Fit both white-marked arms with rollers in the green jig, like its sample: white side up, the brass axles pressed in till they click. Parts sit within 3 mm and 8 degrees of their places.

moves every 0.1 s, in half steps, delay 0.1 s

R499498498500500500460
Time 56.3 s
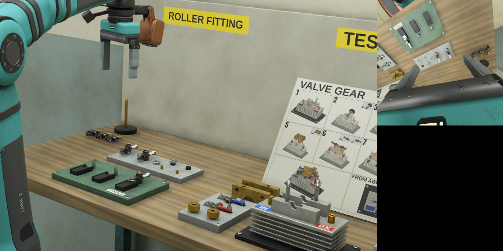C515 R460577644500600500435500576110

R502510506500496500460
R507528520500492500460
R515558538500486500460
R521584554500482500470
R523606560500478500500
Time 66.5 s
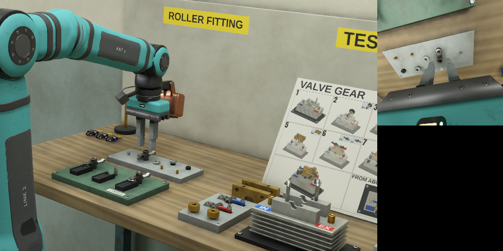C515 R479628650500600500420500559028

R500514497
hold
R499502498
R499500498
R499500498500500500472
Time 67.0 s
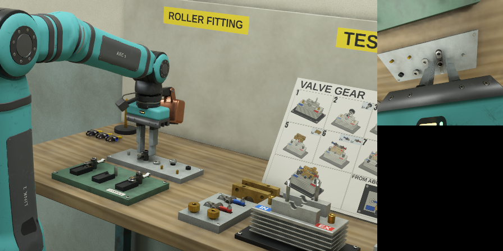C515 R479631650500600500420500560028

hold
hold
hold
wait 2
R499476498
R495454493
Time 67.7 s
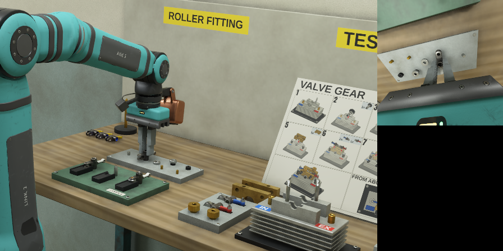C515 R479631650500600500420500560015

R485442469
R471448438
R458468405
R449484389
R445496384
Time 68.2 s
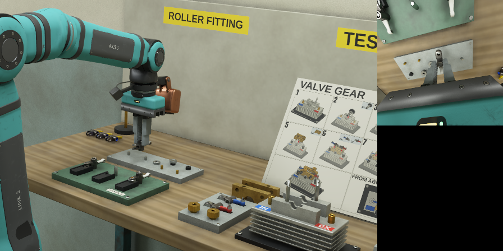C515 R474621639500600500420500560015

R448498388
R456500406
R465500427
R479502456
R487504475
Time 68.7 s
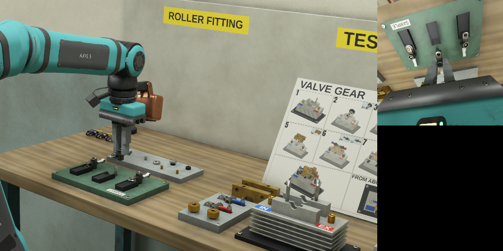C515 R464622618500600500420500560015

R495506489
hold
R499502498
hold
hold
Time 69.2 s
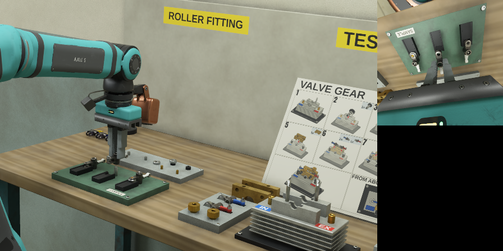C515 R463623615500600500420500560015

hold
R499500498
R499504498
R499512498
R499518498
R500524500
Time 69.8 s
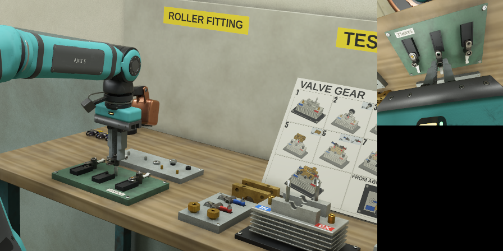C515 R463624615500600500420500560015

R499528498
R499528498
R499522498
hold
hold
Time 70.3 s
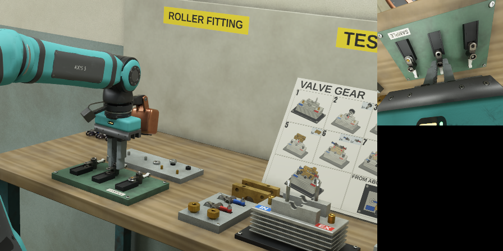C515 R463630615500600500420500560015

hold
R499498498500502500513
hold
hold
hold
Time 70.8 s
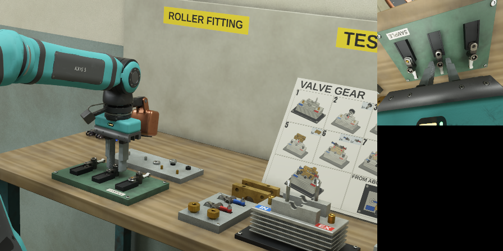C515 R463630615500600500420500560028

R500496500
R503478505
R510462515
R534464542
R560480571
R580496593500498500500
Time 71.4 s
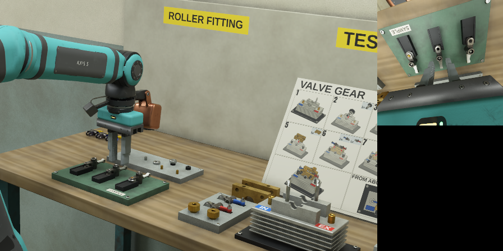C515 R466625620500600500420500560028

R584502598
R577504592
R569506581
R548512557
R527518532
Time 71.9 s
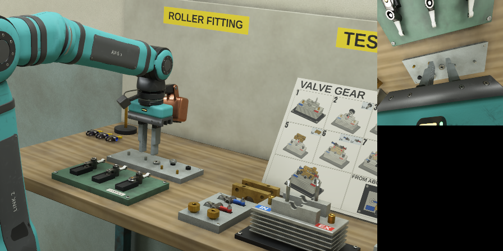C515 R484626640500600500420500560028

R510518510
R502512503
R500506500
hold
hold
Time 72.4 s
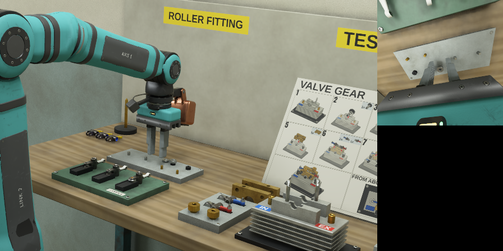C515 R486630643500600500420500560028

hold
R505500504500474500500
R512500511500446500500
R522500517500414500500
R525500522500400500500
R524504520500406500500
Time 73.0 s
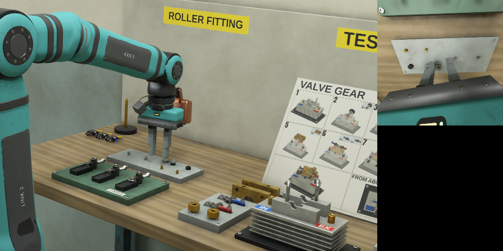C515 R489630645500600500404500528028

R519512516500426500500
R510516508500456500500
R504518502
R499512498
R499508498
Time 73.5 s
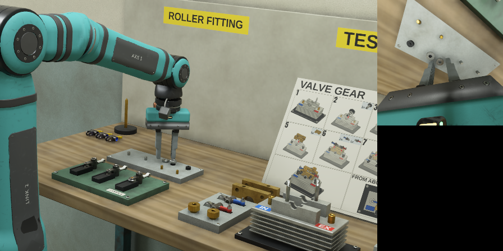C515 R492633648500600500401500485028

hold
R499500498500500500472
hold
hold
hold
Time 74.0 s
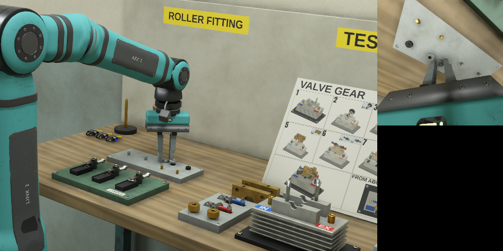C515 R492634648500600500401500485018

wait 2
R498474497
R490452492502502499500
R460444474502516499500
R426456454500532500500
R399474439500546500500
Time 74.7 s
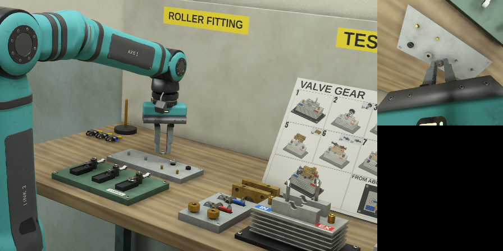C515 R486627644500600500400500494018

R387488433500550500500
R384496430501550502500
R383496428501550502500
R384496430501550502500
R384496430500550503500
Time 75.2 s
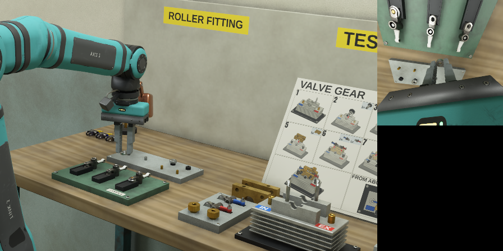C515 R461625629501600501405501532018

R388498432500550503500
R397502438500548503500
R423512454500534500500
R454522473
R481522491
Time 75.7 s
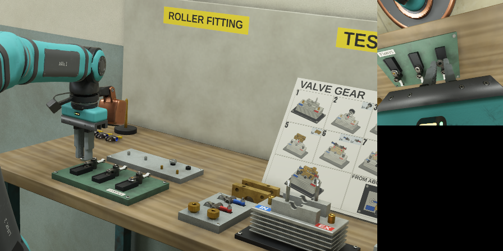C515 R441627617501600500419500559018

R494518499
hold
R499504498
hold
hold
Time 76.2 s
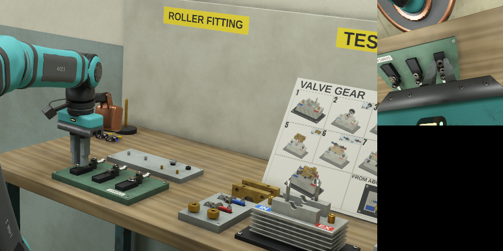C515 R440629617500600500419500559018

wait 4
R500500503
hold
hold
hold
R499498498
hold
R500502500
R502508503
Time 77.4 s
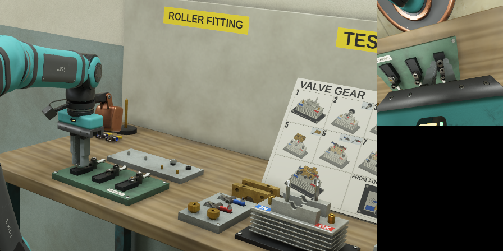C515 R440630617500600500419500559018

R507512510
R510508515
R514504520500502500500
R516500523
R514500520
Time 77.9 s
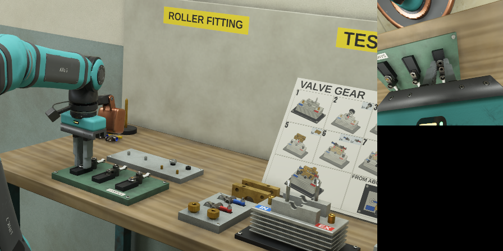C515 R442631620500600500420500560018

hold
hold
hold
R499498498500500500510
R499498498500500500506
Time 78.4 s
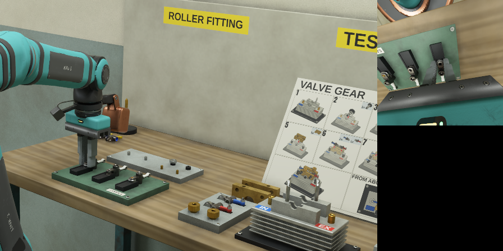C515 R444631622500600500420500560022

R500496500
R501478502500500500504
R511460505
R542460517
R578474531
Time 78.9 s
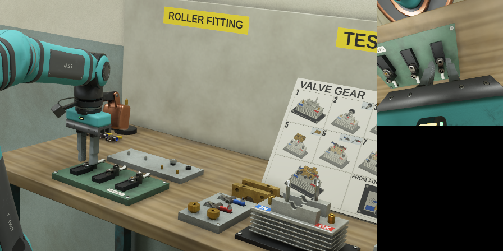C515 R445627623500600500420500560028

R606490543
R615498546
R617500545
R617500545
R619500544
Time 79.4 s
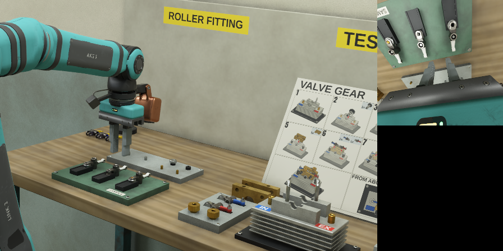C515 R469625632499600500420499560028

R617502545
R610500542
R597500537
R570504526
R543510516
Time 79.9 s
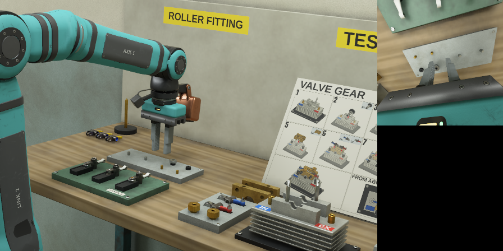C515 R493626641499600500420499560028

R519510506
R506508501
hold
R499504498
hold
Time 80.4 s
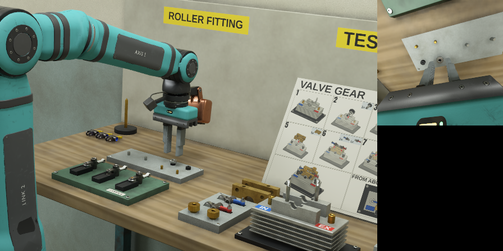C515 R497628643500600500420500560028

hold
hold
R499508498
R499516498
R499520498
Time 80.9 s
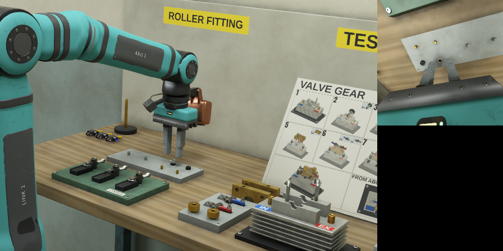C515 R497630643500600500420500560028

R499514498
R499508498
R499504498
R500502500
hold
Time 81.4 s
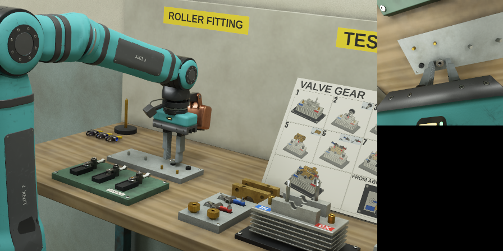C515 R497632643500600500420500560028

R499500498500500500472
hold
hold
hold
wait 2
R495476496
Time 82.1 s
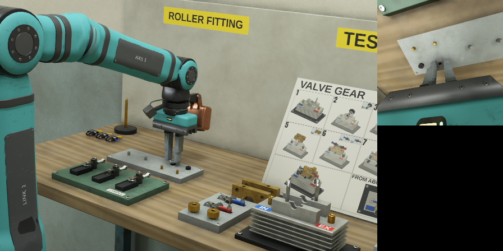C515 R497632643500600500420500560018

R488458489
R461452466
R434466441
R413482422
R406490415
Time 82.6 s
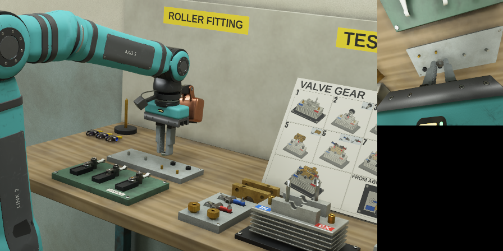C515 R487625635500600500420500560018

R406496415
R406496415
R404498416
R406498415
R412500420
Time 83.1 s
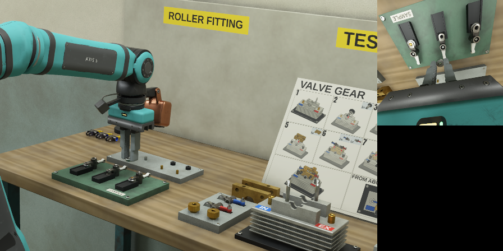C515 R466625616500600500420500560018

R423504429
R448514454
R471522476
R491520494
R497514500
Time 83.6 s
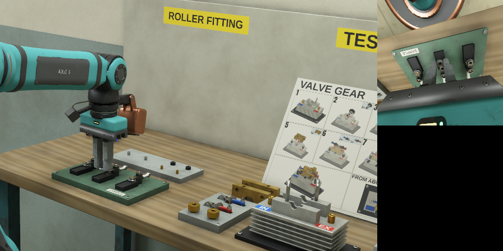C515 R455628606500600500420500560018

R500506500
hold
R500500500
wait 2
R501506502
R505512507
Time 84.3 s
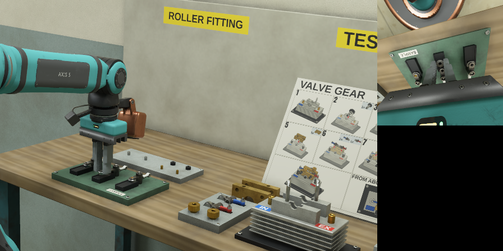C515 R455630606500600500420500560018

R509512513
R513506518
R515502521
R516500523
R512500516
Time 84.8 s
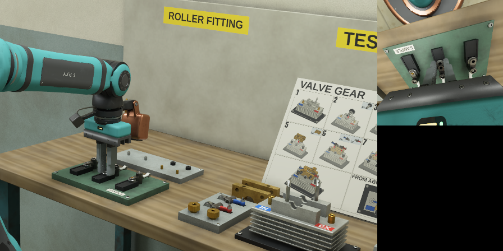C515 R458631610500600500420500560018

hold
hold
hold
R499500498500500500510
R499500498500500500506
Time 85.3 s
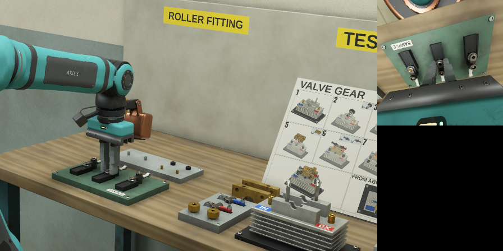C515 R459631611500600500420500560026

hold
hold
R501486502
R502466503
R522456517
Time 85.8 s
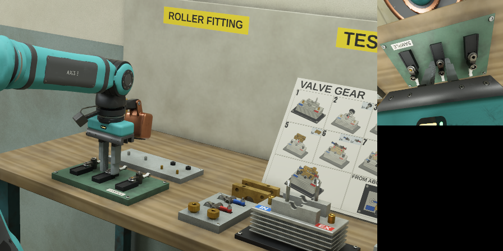C515 R459629611500600500420500560024

R552466539
R583484562
R600496572
R601500573
R600502572
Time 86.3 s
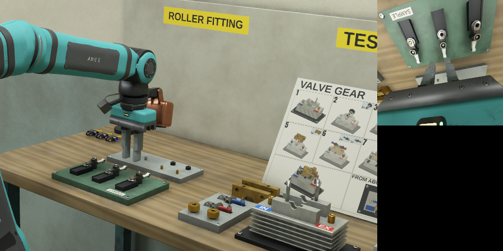C515 R476625623499600500420500560024

R587506561
R567514546
R541518527
R519518513
R505512504
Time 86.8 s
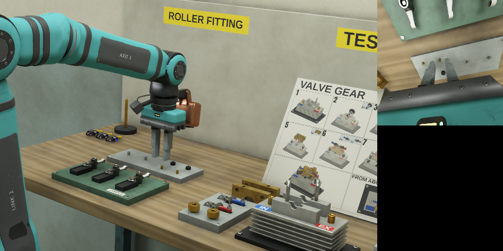C515 R490629633499600500420500560024

R500508500
R499504498
hold
hold
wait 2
R499508498500500500492
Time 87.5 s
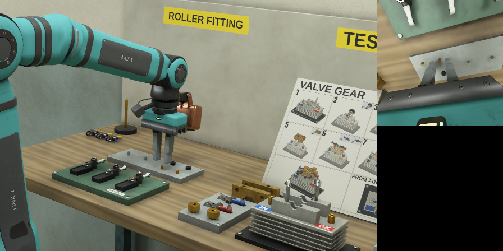C515 R490630634500600500420500560024

R498516497
R498520497
R499514498
hold
R500502500
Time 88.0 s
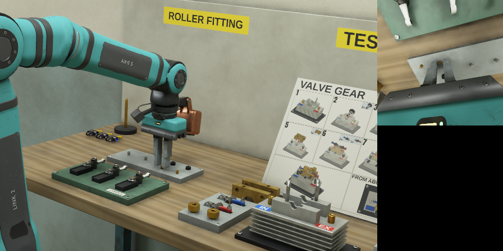C515 R490633633500600500420500560016

R499500498
R499500498500500500484
hold
hold
hold
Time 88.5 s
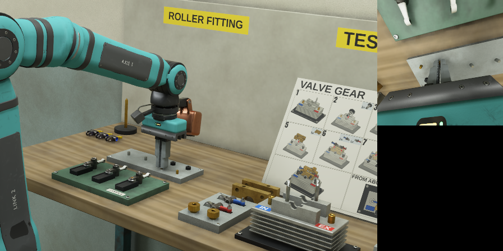C515 R490634633500600500420500560005

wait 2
R497474500
R490452497
R460440489
R423452478
R392470471
R377484467
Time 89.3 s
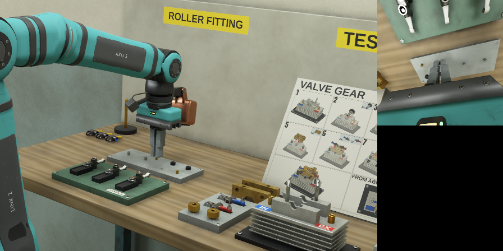C515 R482625631500600500420500560005

R371494466
R369498467
R373498469
R383498470
R411504477
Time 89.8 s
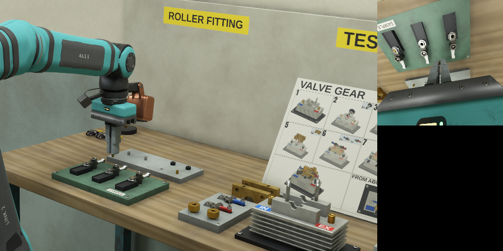C515 R454624625501600500420501560005

R441510483
R471514494
R488512496
R496508501
R498504501
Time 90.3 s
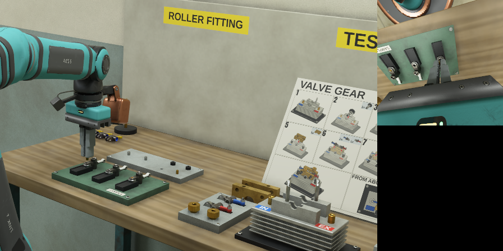C515 R444626622500600500420500560005

hold
R499500498
hold
hold
hold
